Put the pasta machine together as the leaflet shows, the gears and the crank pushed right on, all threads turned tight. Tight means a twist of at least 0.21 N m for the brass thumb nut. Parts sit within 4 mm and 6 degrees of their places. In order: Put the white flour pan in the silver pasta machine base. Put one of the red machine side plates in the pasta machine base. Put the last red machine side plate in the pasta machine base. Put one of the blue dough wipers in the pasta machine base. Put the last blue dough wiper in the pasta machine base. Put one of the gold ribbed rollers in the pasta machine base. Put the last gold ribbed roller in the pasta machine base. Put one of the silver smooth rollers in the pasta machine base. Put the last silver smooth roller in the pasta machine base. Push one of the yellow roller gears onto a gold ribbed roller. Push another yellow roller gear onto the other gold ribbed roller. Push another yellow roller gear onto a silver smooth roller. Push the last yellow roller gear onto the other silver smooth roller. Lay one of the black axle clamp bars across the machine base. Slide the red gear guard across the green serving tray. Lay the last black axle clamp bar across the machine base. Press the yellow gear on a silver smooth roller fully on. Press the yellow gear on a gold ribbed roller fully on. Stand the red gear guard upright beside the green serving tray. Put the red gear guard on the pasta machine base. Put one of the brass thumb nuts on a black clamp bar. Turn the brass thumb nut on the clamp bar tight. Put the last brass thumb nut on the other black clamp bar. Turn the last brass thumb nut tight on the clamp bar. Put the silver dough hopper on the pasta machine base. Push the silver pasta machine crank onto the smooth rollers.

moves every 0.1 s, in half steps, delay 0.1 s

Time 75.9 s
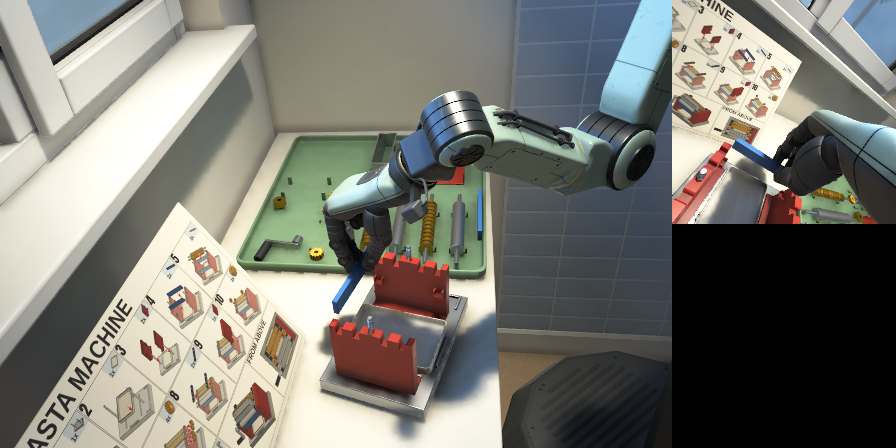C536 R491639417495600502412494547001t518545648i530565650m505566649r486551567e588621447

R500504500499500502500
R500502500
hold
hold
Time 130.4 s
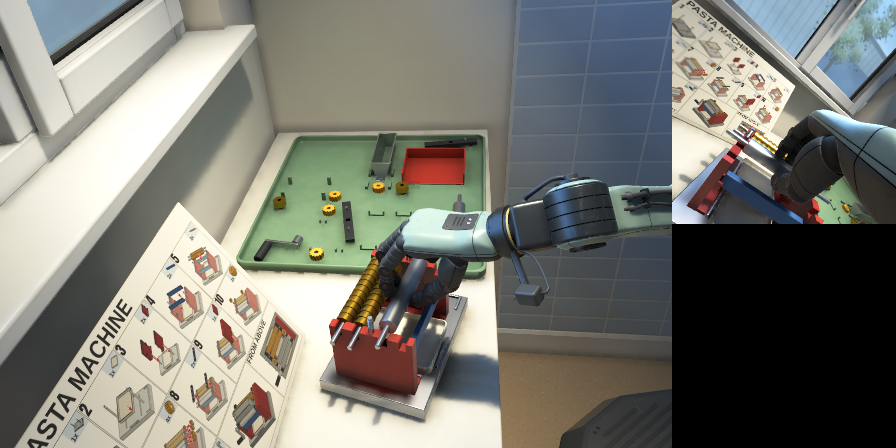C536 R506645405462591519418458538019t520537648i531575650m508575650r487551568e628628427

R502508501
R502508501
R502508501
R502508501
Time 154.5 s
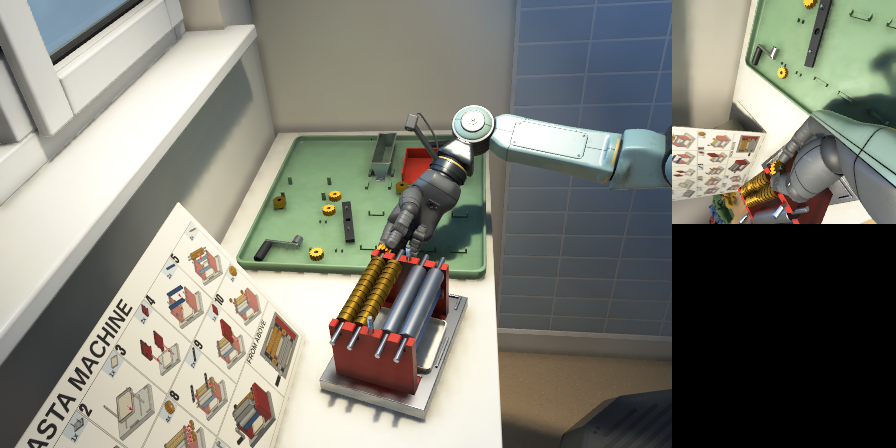C536 R502651437457501409457588520008t520537649i521574650m508554575r486551568e622627447

hold
hold
hold
Rt500509498i501491498
Rt501500500i500499500
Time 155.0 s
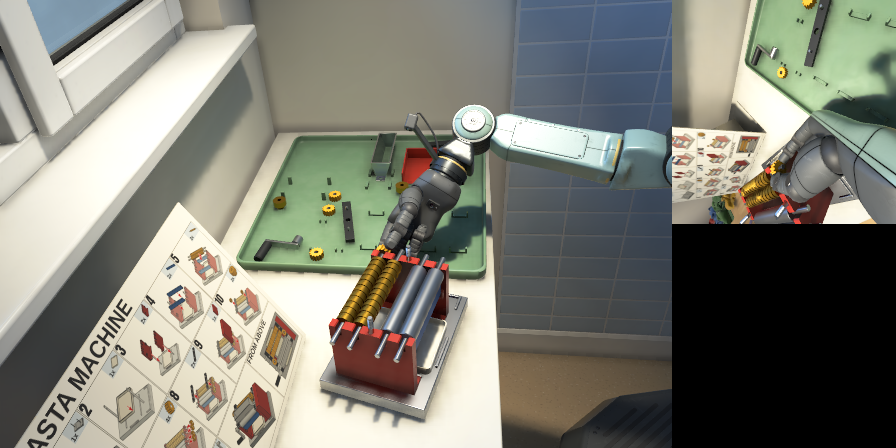C536 R502651437457501410458588521008t520537649i521574650m508554575r486551568e622627447

Rt500499500i500501500
hold
Rt500499500i500501500
hold
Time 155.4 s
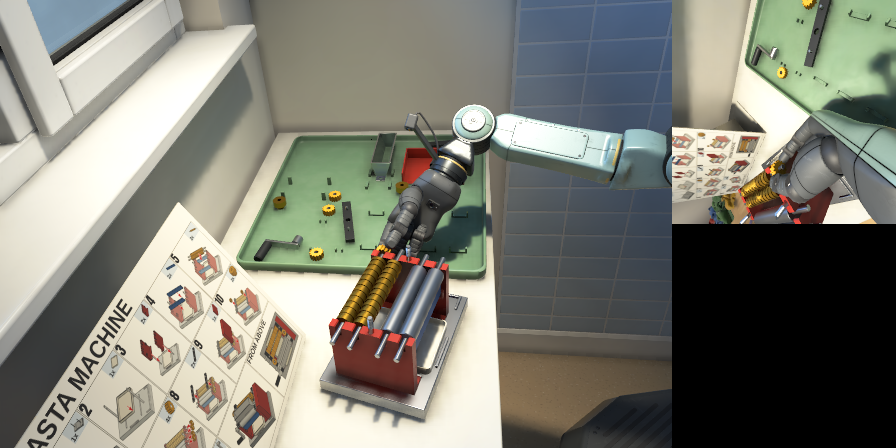C536 R502651437457501410458588521011t520535649i521576651m508554575r486551568e622627447

R502500505t500495500i499505500m500500501r500500501
R505500513502500501500i499506499m500500502r500498506
R510500528503500499500t500497500i500504500m500498508r500499506
R513500542505498498500t500501500i500499500m500496508r500499506
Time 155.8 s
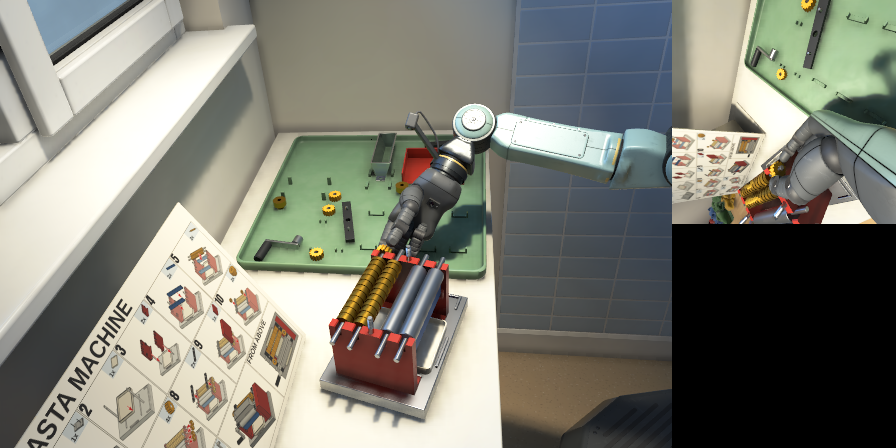C536 R502651438457502410458588522017t520531649i520580650m508554576r487551569e622627447

R505500561515496495500i500498500m500499508r500499506
R495500571525496493500m500501505r500499505
R481498577537494489500m500502504r500499504
R473500576545492486500m500500503
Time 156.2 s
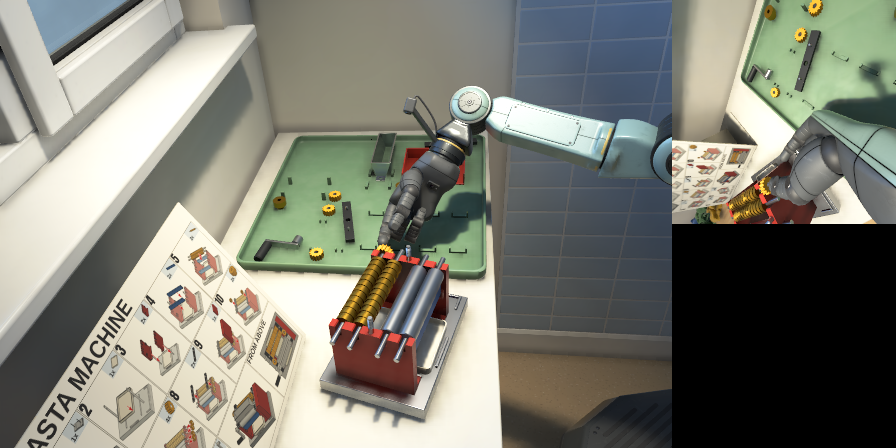C536 R503651451459513410461587530015t520532649i520580650m508552586r487549578e618625451

R469498576549492486500m500500502
R467498575549492486500m500500502
R465500574549492486500
R465500574550492484500
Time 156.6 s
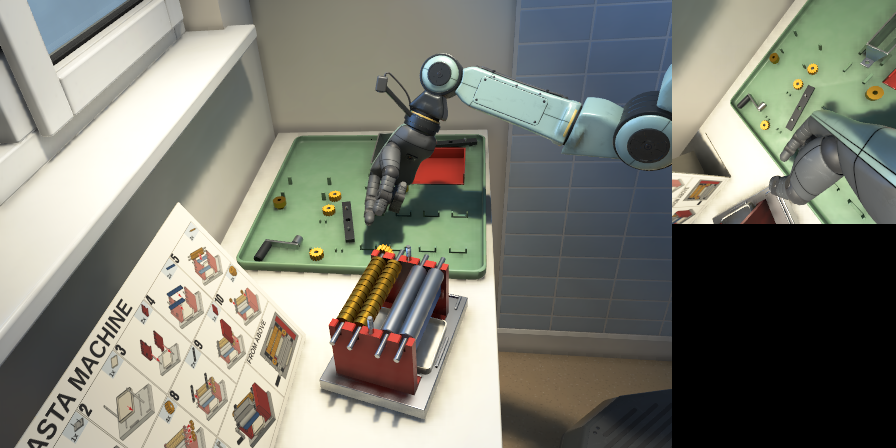C536 R497653468467547418466575557015t520532649i520580650m508552589r487548579e606620458

R466500572550492484500
R465502570551492486500
R467504571551492486500
R467502571551492486500
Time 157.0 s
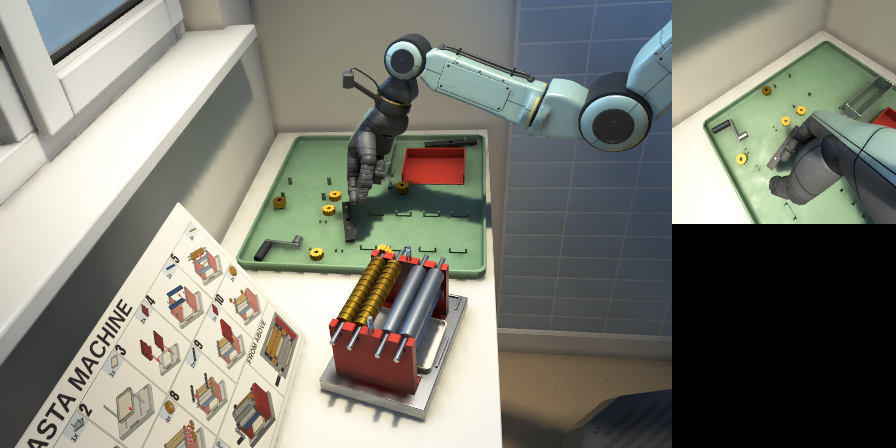C536 R490655488480580443469550581015t520532649i520580650m508552589r487548579e590610462

R465504570551492486500
R463506569549492486500
R466508568549494486500
R469510561547494487500
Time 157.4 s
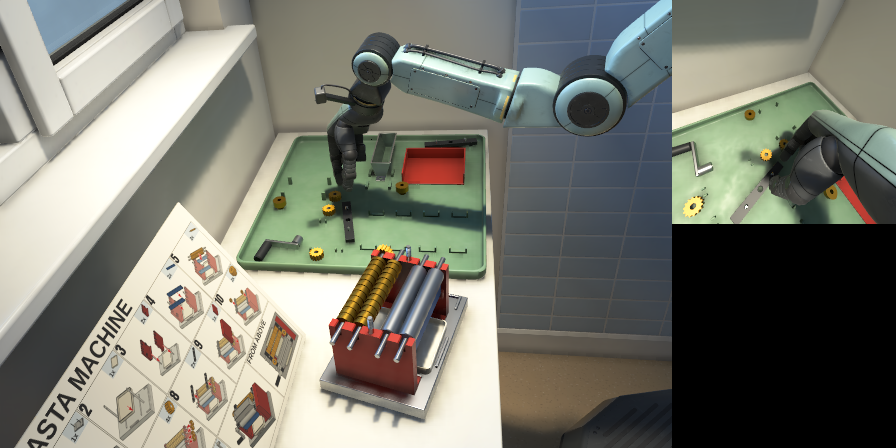C536 R484656503491595470468526591015t520532649i520580650m508552589r487548579e582604462

R477516547538494492500
R482520534528496494500
R491520518516498498500
R496516505506498500500
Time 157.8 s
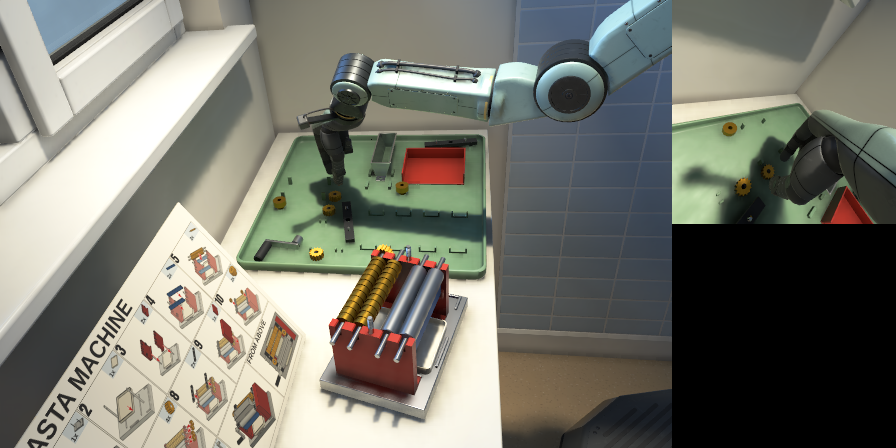C536 R479660516500600497466503594015t520532649i520580650m508552589r487548579e575598462

hold
hold
R500502500
R500502500
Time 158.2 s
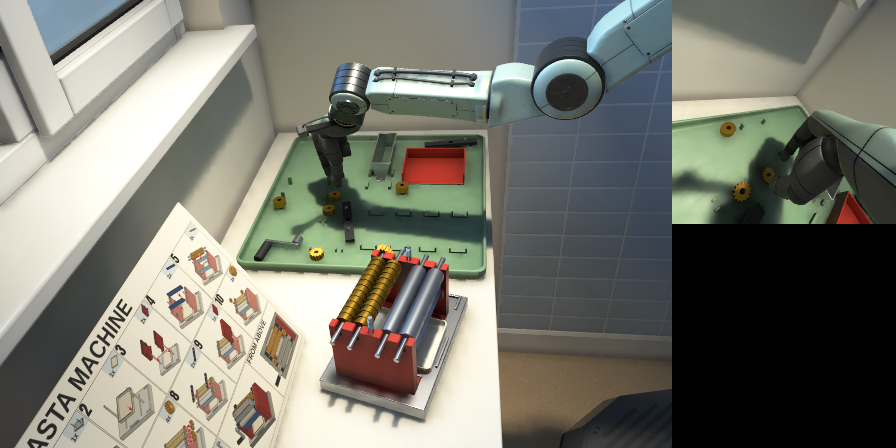C536 R478662516500600500465500594015t520532649i520580650m508552589r487548579e574597462

hold
hold
hold
R500512500
R500526500
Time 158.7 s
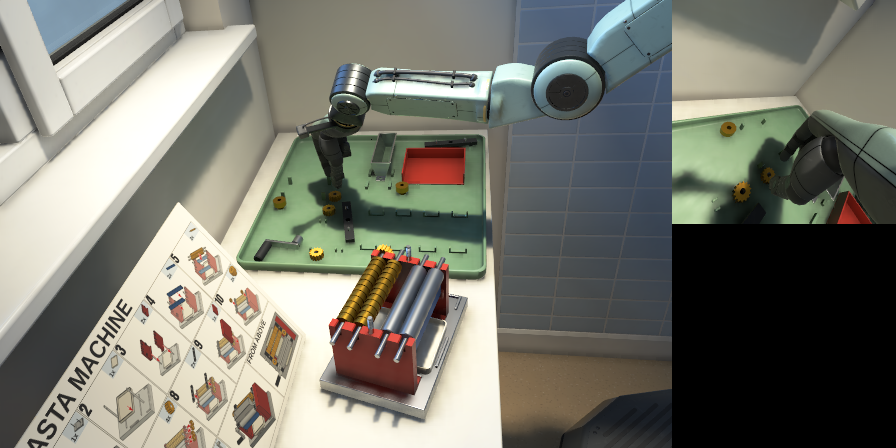C536 R478662516500600500465500594015t520532649i520580650m508552589r487548579e574597462

R500540500
R500546500t499503500i500498500
R500536500500500500500t500506500i501495500
R500520500i501495500
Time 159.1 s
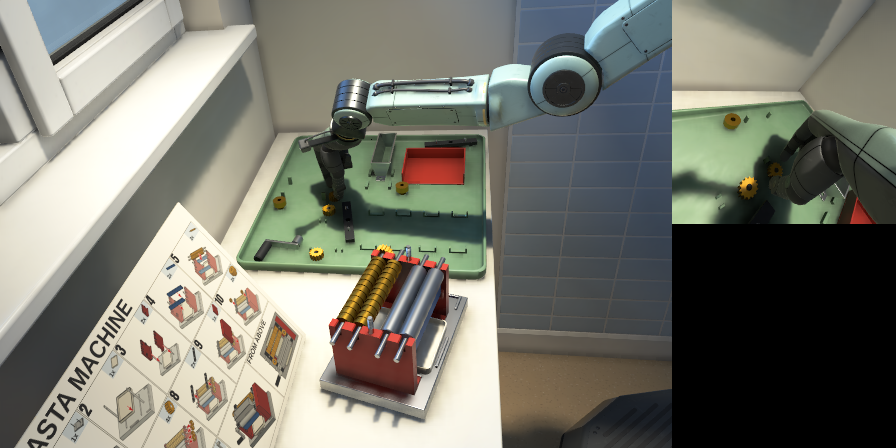C536 R478670516500600500465500594015t520533649i520580650m508552589r487548579e573596462

Rt500505500i501495500
R503504499t500504499i500497499
Rt500510497i501490497m500500497r500500498
Rt501516495i502484495m500499496r500500496
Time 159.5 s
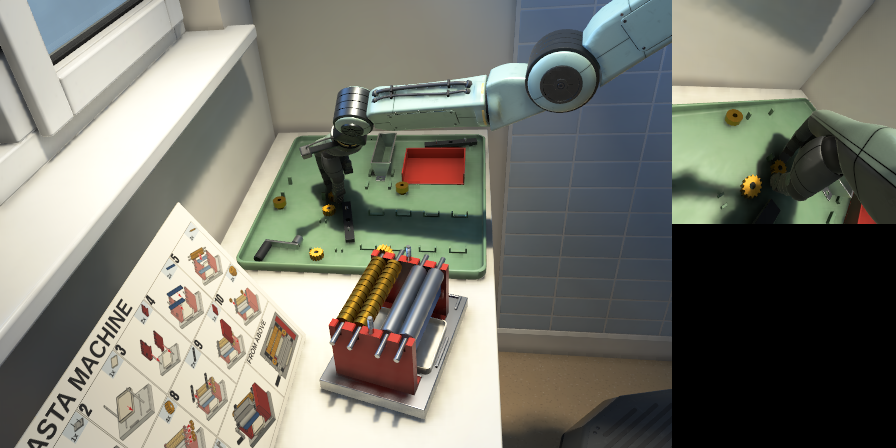C536 R478672517500600500465500594009t520536649i521577651m508553590r487548579e572595462

Rt502517495i503484495
Ri503483495m500500496r500500496
R501498498m500500496r500500497
R501490498t501516495m500500496r500500497
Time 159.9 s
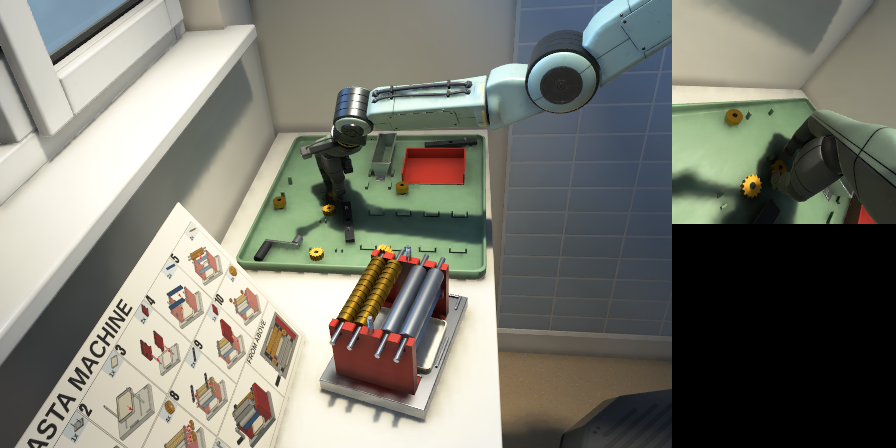C536 R478673517500600500465500594007t520538649i521576650m508552585r487548575e572595462

R500472500m500500496r500501497
R500456500
R502458501m500500496r500501497
R500470500
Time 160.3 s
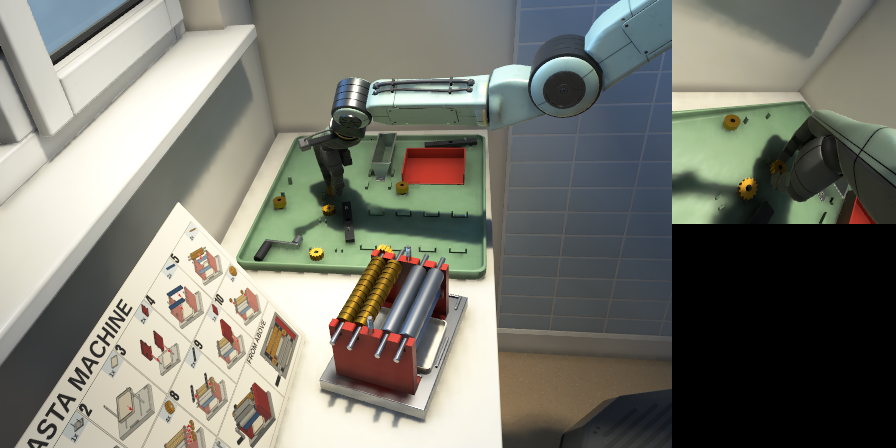C536 R478667516500600500465500594007t520538648i521576650m508552580r487549571e574597462

R500486500m500501497r500501497
hold
hold
Rm500501499r500501499
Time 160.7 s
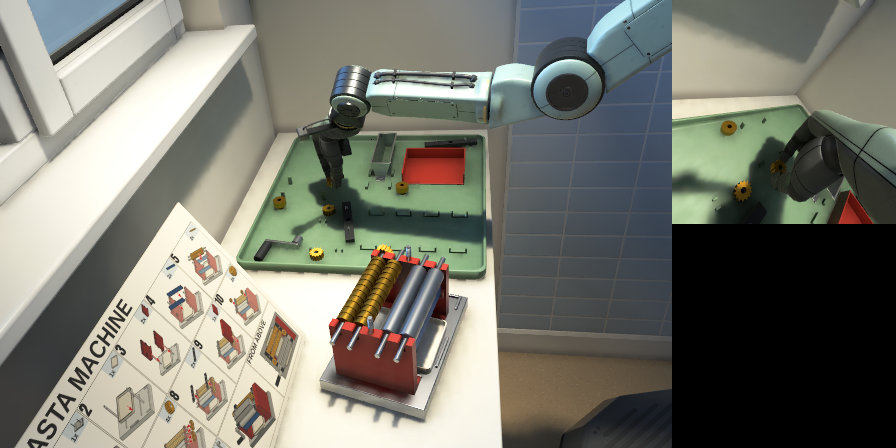C536 R478663516500600500465500594007t520538648i521576650m508553576r487550568e574597462

hold
R503498493496502500500
R509496482488502504500
R518492466478504506500
R529490451467506508500
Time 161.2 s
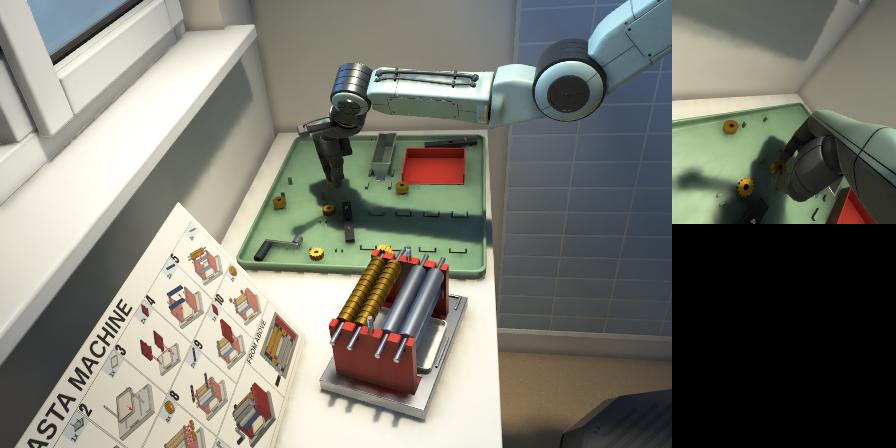C536 R479663514499600496466504594008t520538648i521576650m508554576r487551567e576599461

R535486436458506513500
R538488429453506513500
R541488426452506513500
R539488425451506514500
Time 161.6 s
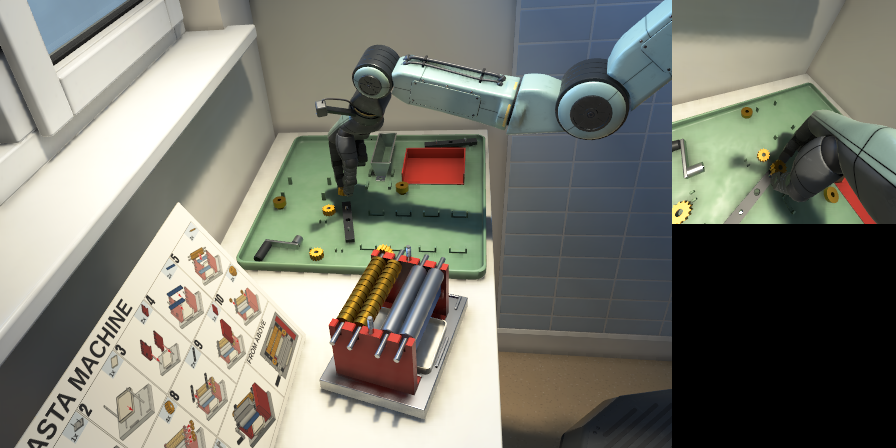C536 R486660500490594468469528591008t520538648i521576650m508554576r487551567e585607461

R539490425449508514500
R541492426450508512500
R539492425450506512500
R539492425449506514500
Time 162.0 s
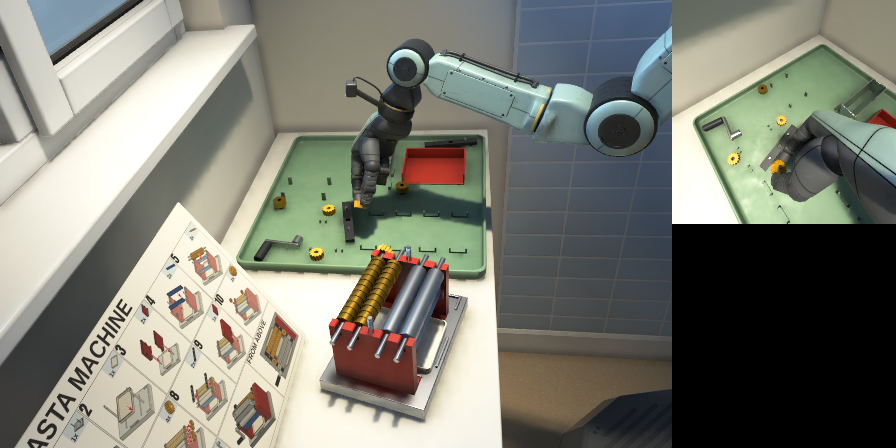C536 R494657482478575438470555578008t520538648i521576650m508554576r487551567e597615459

R538492423451506514500
R538494423451508514500
R539494421449508514500
R539494421451506514500
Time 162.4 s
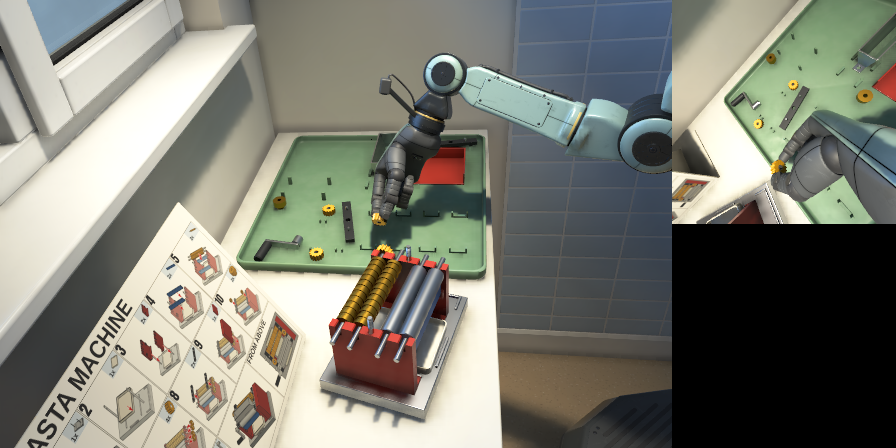C536 R502654464467546417466576555008t520538648i521576650m508554576r487551567e610622455

R536494424453506513500
R530496428459506511500
R519498439468504509500
R508498454478502506500
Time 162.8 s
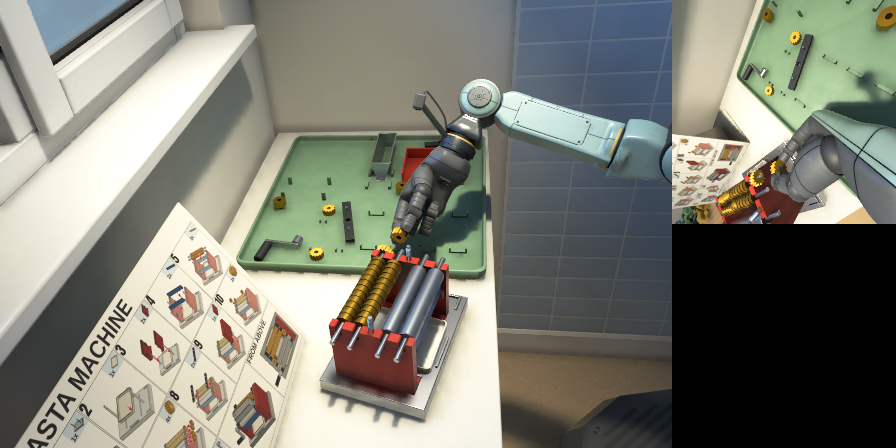C536 R510651447460512409460587529008t520538648i521576650m508554576r487551567e624627448

R501500472
R497502486
R497500492t502516496
hold
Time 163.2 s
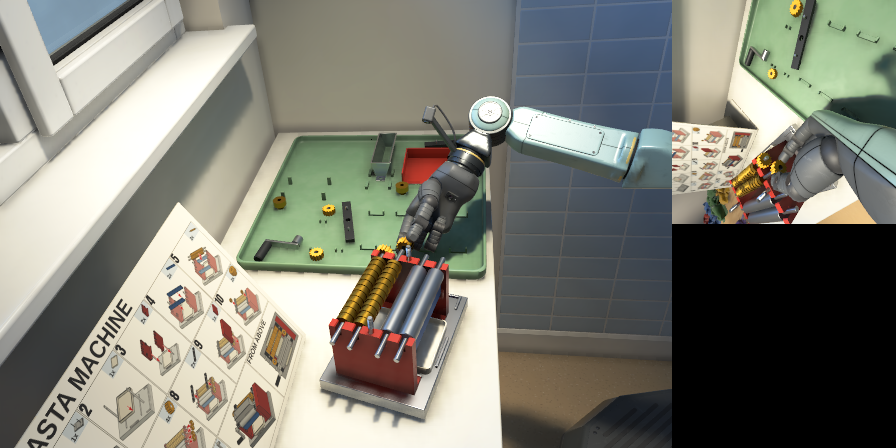C536 R511650440459503409458588521008t520538648i521576650m508554576r487551567e627628446

hold
hold
hold
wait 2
R499500497497502501500
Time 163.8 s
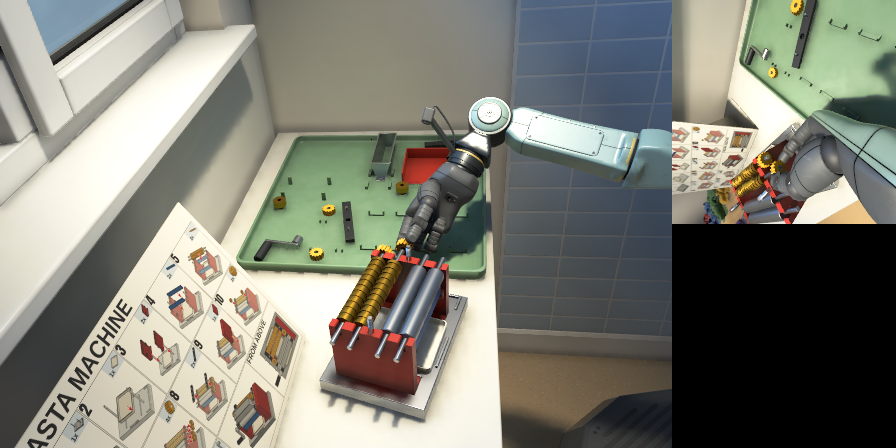C536 R510650440459503409458588521008t520538649i521576650m508554576r487551567e627628446

R499502497497502503500
R499504493497502503500
R497502490
R497500490
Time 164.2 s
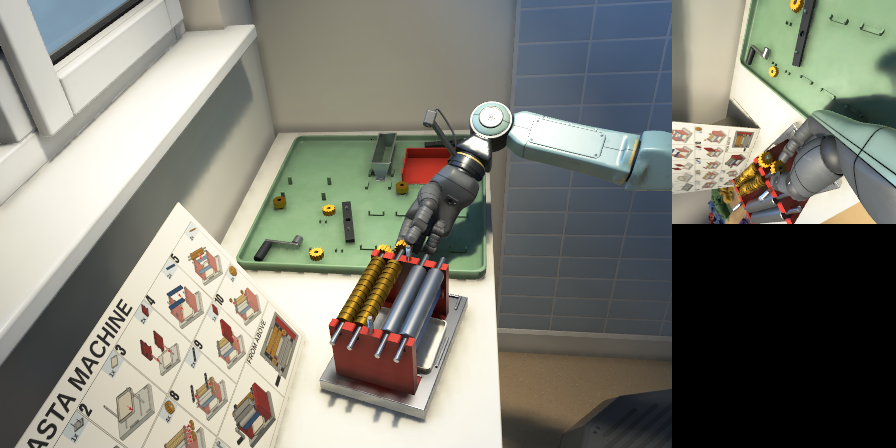C536 R510651438458500409457588520008t520538649i521576650m508554576r487551567e628628445

R496500490
R496500490
R496500490
R496500490
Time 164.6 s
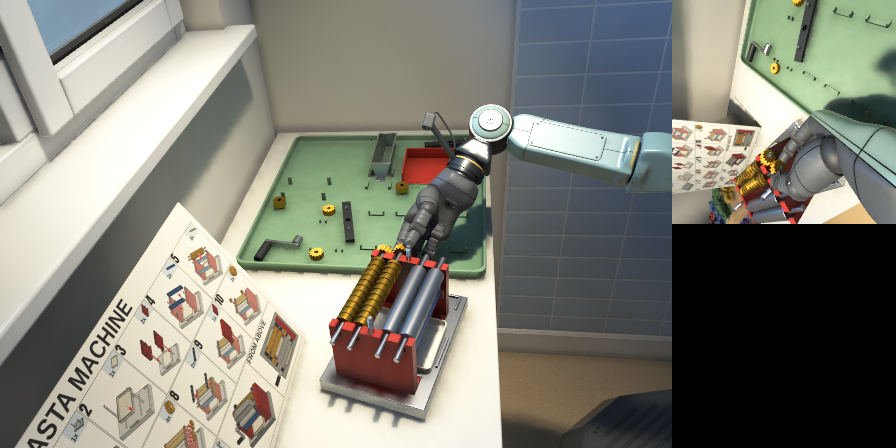C536 R509651436458500409457588520008t520538649i521576650m508554576r487551567e628628445

R497500492
R498500495
R498500495
R499500497
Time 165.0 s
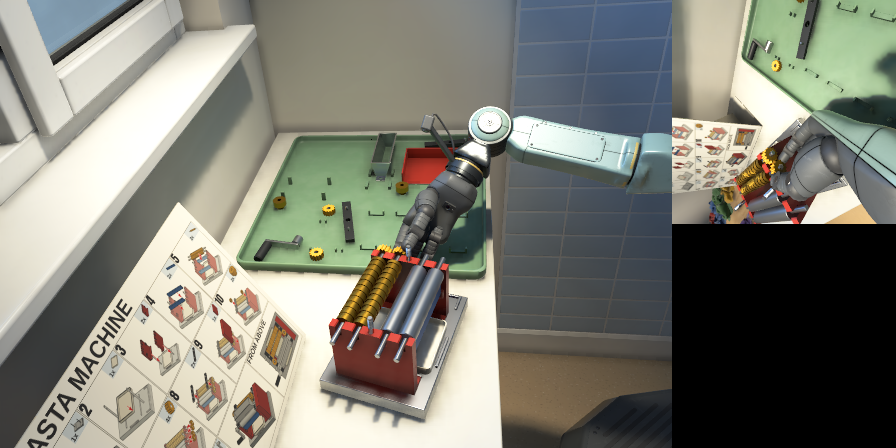C536 R508651435458500409457588520008t520538649i521576650m508554576r487551567e628628444

hold
hold
Rt501508498i501492498
R500500500499500497500t500501500i500499500
Rt500499500i500501500
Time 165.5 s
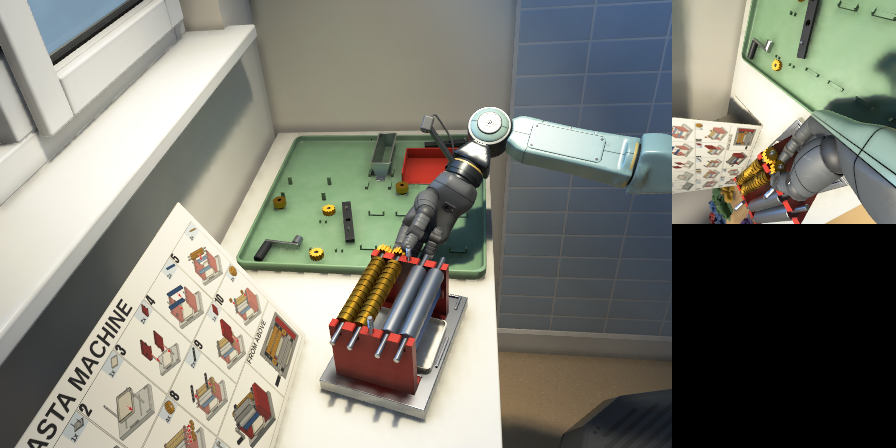C536 R508651434458500409457588520008t520538649i521576650m508554576r487551567e628628444

R500500500500500500500
Rt500499500i500501500
hold
R502500505t500495500i499505500m500500501r500500501
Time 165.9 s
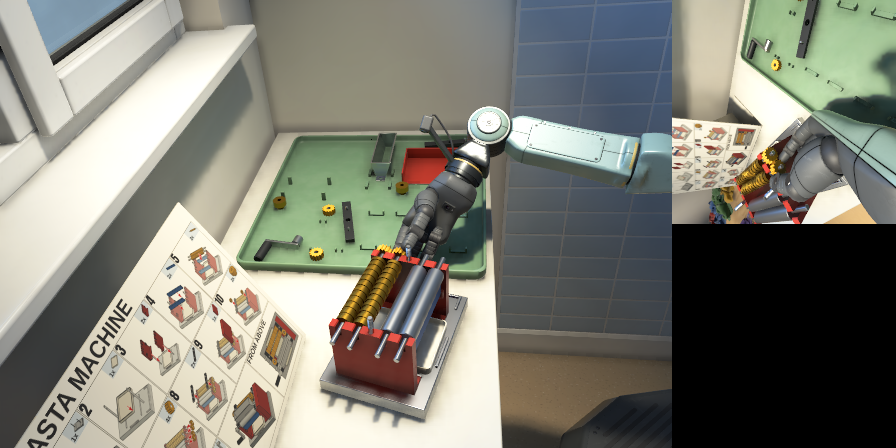C536 R508651434458500409458589520011t520536649i521578650m508554576r487551567e628628445

R505500513t500494499m500499506r500498506
R510498528502500501500t499495499m500498509r500497508
R511498541507498499500t499500500i500499500m500498509r500497508
R502500557517496496500m500498505r500499506
